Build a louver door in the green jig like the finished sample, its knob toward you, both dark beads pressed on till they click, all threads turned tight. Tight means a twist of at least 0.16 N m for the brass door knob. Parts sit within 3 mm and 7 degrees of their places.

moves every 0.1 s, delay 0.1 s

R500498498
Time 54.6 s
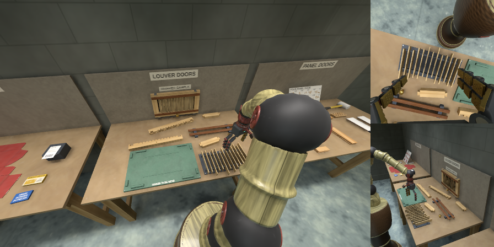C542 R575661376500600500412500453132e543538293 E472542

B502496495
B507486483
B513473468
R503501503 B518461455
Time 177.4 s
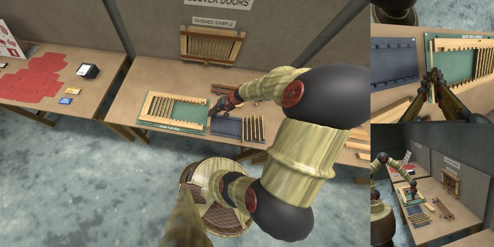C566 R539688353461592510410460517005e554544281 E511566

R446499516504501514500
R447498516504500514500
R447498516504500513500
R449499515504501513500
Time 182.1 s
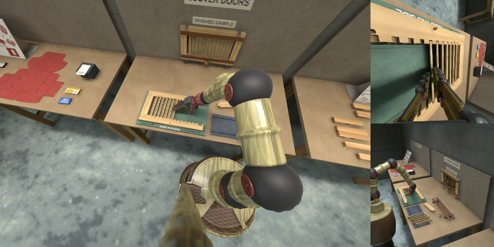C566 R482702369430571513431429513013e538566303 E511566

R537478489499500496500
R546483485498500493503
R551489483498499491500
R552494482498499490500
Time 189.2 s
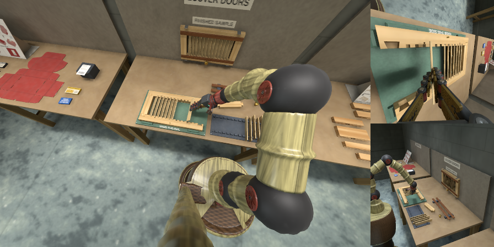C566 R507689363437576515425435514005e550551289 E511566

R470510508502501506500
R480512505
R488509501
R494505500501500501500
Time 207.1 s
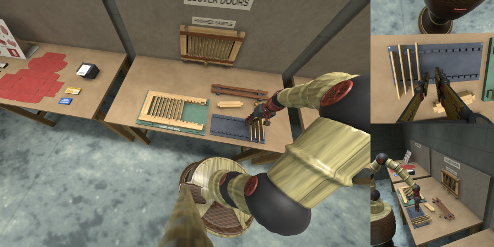C566 R604688335493600501402493518016e569542275 E511566

R515518495499500495500
R504516497
R500508499
hold
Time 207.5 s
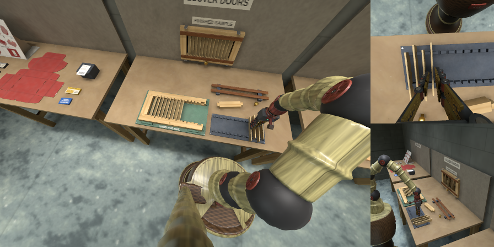C566 R613695333499600500402499518016e573545278 E511566

R500499499
hold
hold
hold
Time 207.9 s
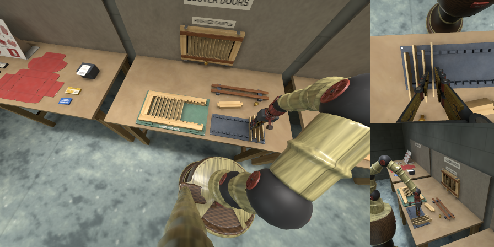C566 R613696333500600500402500518016e574546279 E511566

R499498499
R498498499
R498498499
R498498499
hold
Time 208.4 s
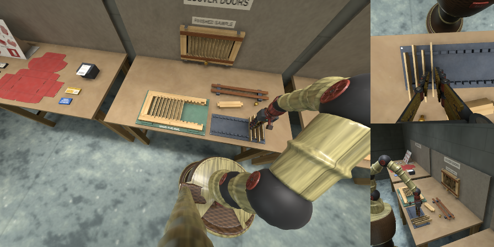C566 R613696333500600500402500518016e573546279 E511566

hold
hold
R500500499
R500503499
R499507499
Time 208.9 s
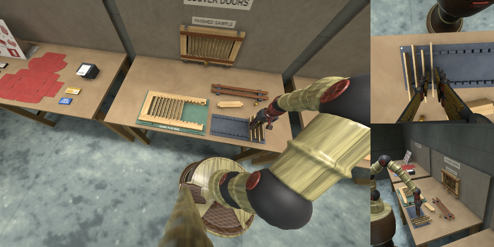C566 R613696333500600500402500518016e573546279 E511566

R499510499
R499512499
R500511499500500500484
R500507499
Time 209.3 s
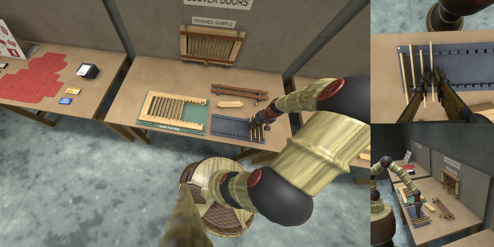C566 R612701333500600499402500518016e575548281 E511566

R500503499
R499501499
hold
hold
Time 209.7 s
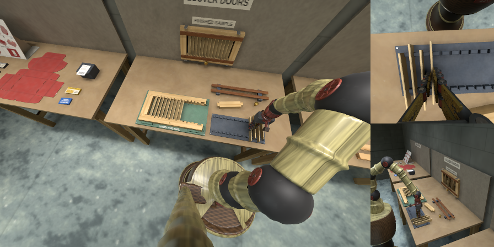C566 R612703333500600499402500518006e576549282 E511566

R499495500
R499489500
R499477499
R495467499
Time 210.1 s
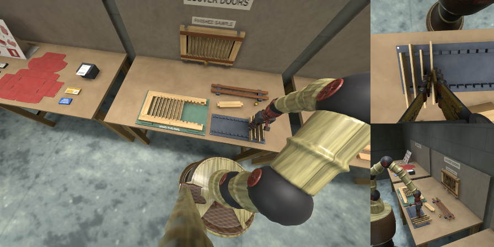C566 R612700333500600500402500518005e575548281 E511566

R481467505501500504500
R464475510502500508500
R453487514502500511500
R447495517503500513500
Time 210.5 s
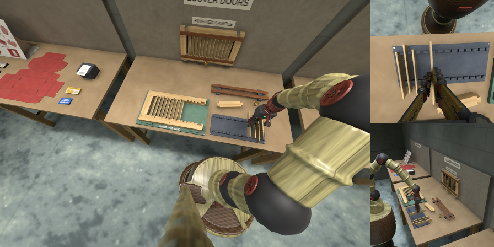C566 R602688336493600502402493518005e569542276 E511566

R445500517503500513500
R445500516504501513500
R445499516504501514500
R445499516504500514500
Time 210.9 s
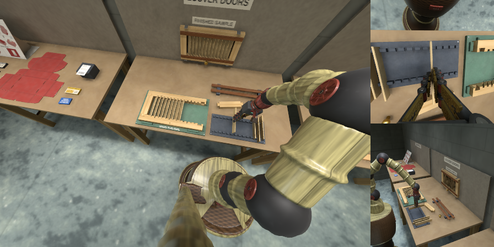C566 R579688343476597506405476519005e565542277 E511566

R444499516504500514500
R444499516504500514500
R445499516504500514500
R446499516503501514500
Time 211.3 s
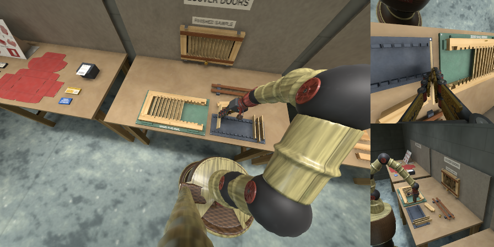C566 R555688351459591510411458517005e561544280 E511566

R446499516503501514500
R446499516504500514500
R446499516504500513500
R448499515504501513500
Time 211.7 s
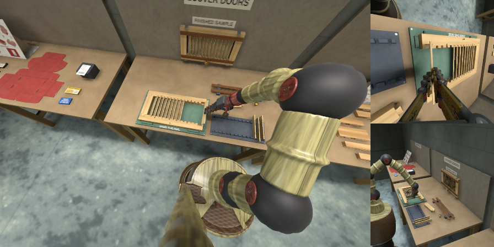C566 R532688358443581513420441515005e558548286 E511566

R452503513504501511500
R458507511503501509500
R469510507502500506500
R479512504501500503500
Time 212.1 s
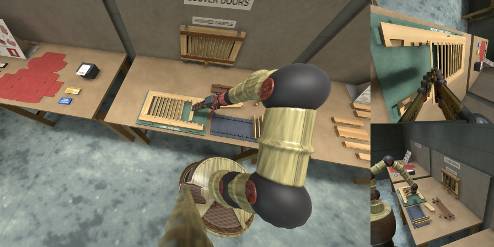C566 R512691363433572516429431514005e553554292 E511566

R488510501
R495505500
R499501499
hold
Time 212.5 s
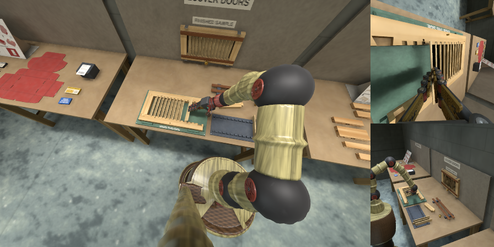C566 R507695364432571517430430513005e551557296 E511566

hold
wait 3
R502499499
hold
R502498499
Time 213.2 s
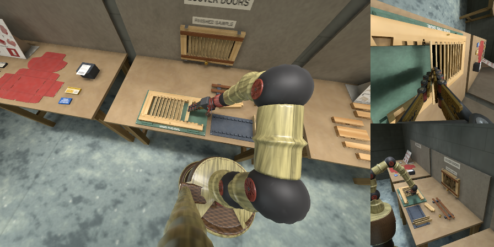C566 R507695364432571517430430514005e551558296 E511566

hold
R501498498
hold
hold
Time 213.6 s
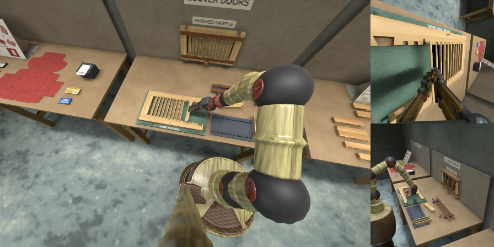C566 R507695364432571517430430514005e551557296 E511566

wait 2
R499500499
R496502500
R495504499501500501500
R495504498
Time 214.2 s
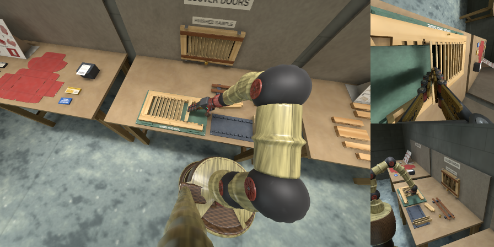C566 R506696365431571517430430513005e551558297 E511566

R495504497
R494503499
R493506501499499500500
R491509502498498500500
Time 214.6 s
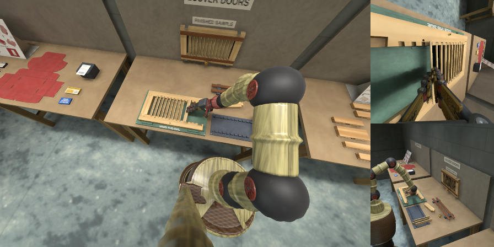C566 R503699364431570517431429513005e549560298 E511566

R490509503498498501500
R491508502498498501500
R495504501
R498501500
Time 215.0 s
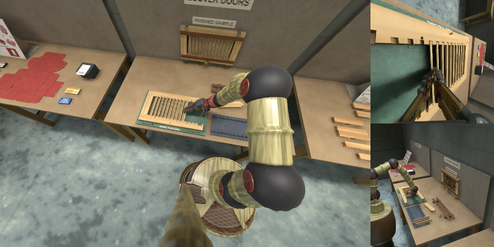C566 R499703365430570512431429513005e548564303 E511566

hold
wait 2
R501498499500500500510
R501498499500500500507
hold
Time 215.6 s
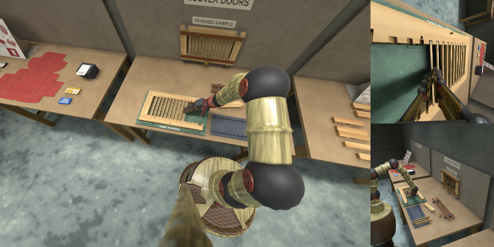C566 R499704366430570512431429513005e547564304 E511566

hold
hold
hold
hold
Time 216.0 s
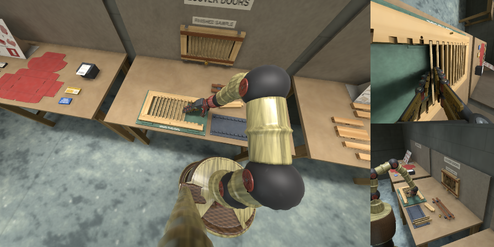C566 R499704366430570512431429513013e548564304 E511566

hold
R503496498
R507492497
R515485496
R525479494500500499500
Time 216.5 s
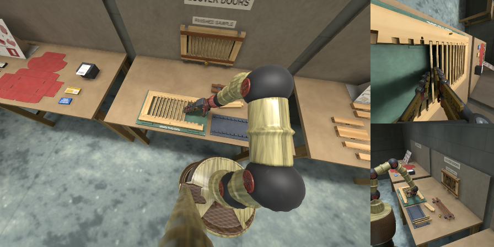C566 R501702365430570512431429513013e548563303 E511566

R537479490499500496500
R546483487498500493503
R551489487498500491500
R553494486498499490500
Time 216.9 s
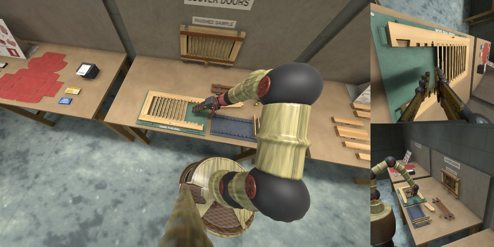C566 R518694362435575512426434515013e554556296 E511566

R554496486497499489500
R554496486497500488503
R554496485498500488500
R554496485498499489500
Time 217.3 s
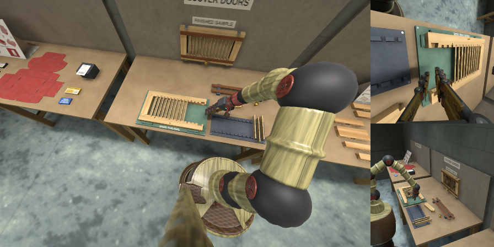C566 R540692356447584510417446516016e560551289 E511566

R554496485497499489500
R554495486497500488500
R554496485497500488500
R554495485497500488500
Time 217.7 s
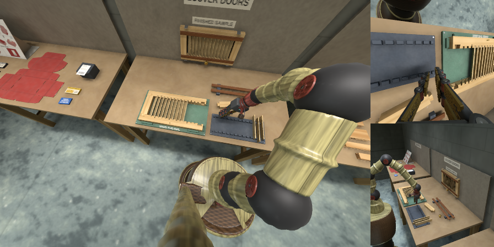C566 R563691351461592507410460517016e564547284 E511566

R554495485497500488500
R554495486498500488500
R554495486498500488500
R554495485497500488500
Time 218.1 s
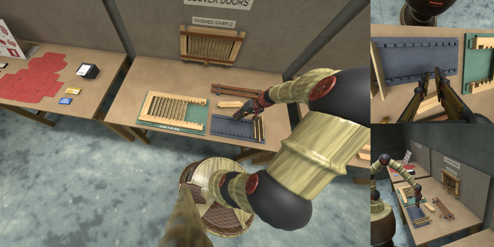C566 R587689345476597505405475518016e568545281 E511566

R553495485497500488500
R553496486498499488500
R550499487498500488500
R545504488498500490500
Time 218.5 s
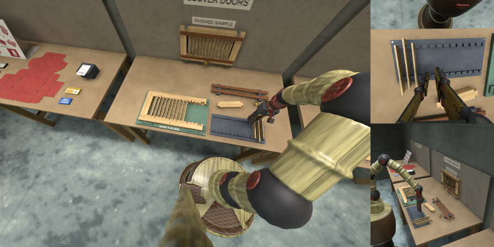C566 R610688339491600502402491518016e572544278 E511566

R529513492498500493500
R515519495499500495500
R505516498499500497500
R500508499
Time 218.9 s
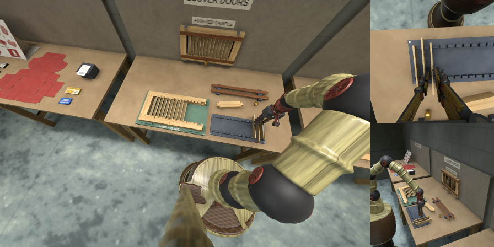C566 R620694336499600500402499518016e577547280 E511566

hold
hold
hold
hold
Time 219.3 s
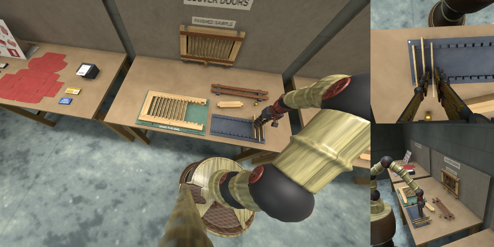C566 R621696336500600500402500518016e578548281 E511566

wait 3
R498499500
hold
hold
R499498499
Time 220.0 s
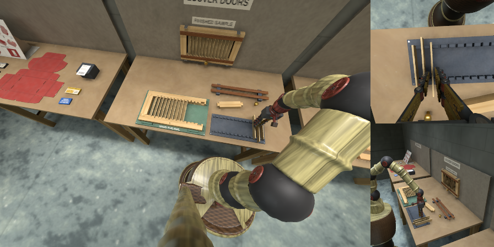C566 R620696337500600500402500518016e578548282 E511566

hold
R499499499
R499501499
R499505499
R499509499
R499511499
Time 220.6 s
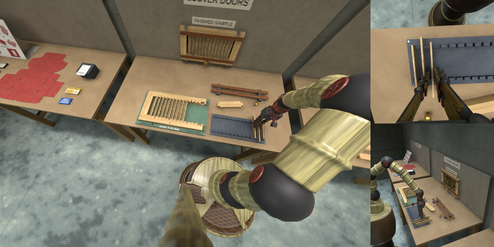C566 R620697337500600500402500518016e578549282 E511566

R499511499
R499508499500500500484
R499505499
R500502499
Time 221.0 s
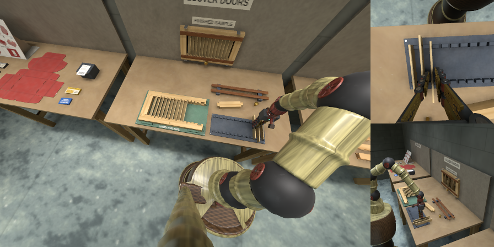C566 R620702337500600499402500518016e580551285 E511566

hold
R499498499
hold
hold
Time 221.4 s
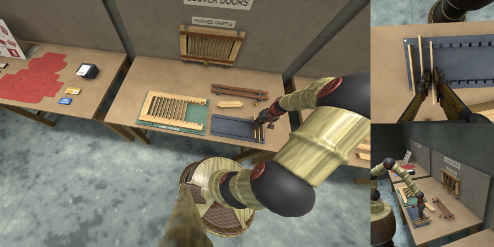C566 R620703336500600499402500518008e580552285 E511566

hold
hold
hold
R499494499
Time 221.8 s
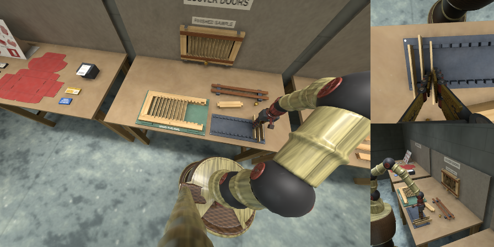C566 R620703336500600499402500518005e580552285 E511566

R499489499
R499477499
R495468500501500501500
R480467504501500504500
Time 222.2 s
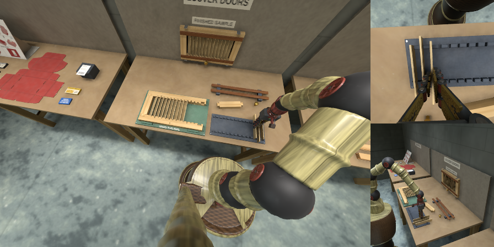C566 R620699336500600499402500518005e578549283 E511566

R464475508501500508500
R452486512502500510500
R446495514503500512500
R444500514503500513500
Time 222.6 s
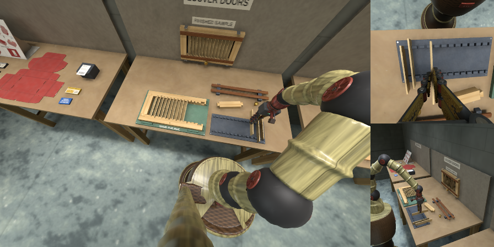C566 R607688340491600502402491518005e572544279 E511566

R444500513504500514500
R444499513504500514500
R444499513504500514500
R444499514504501514500
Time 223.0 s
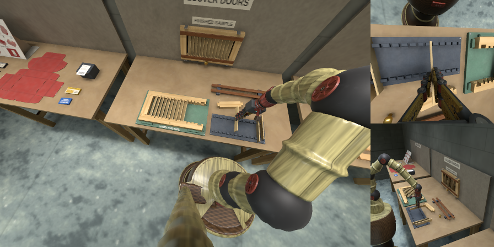C566 R583688346474596506405473518005e568544280 E511566

R444499514504501514500
R444499513503500513500
R444499513504500513500
R445499513504501514500
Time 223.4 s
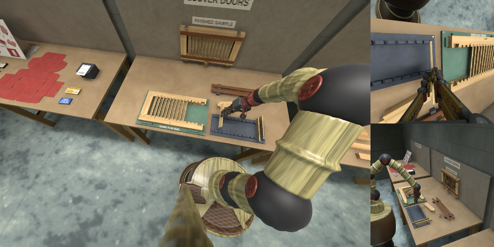C566 R559688352457590510412456517005e564546283 E511566

R445499513504501514500
R446499513504500513500
R447499513504500513500
R451503511503501511500
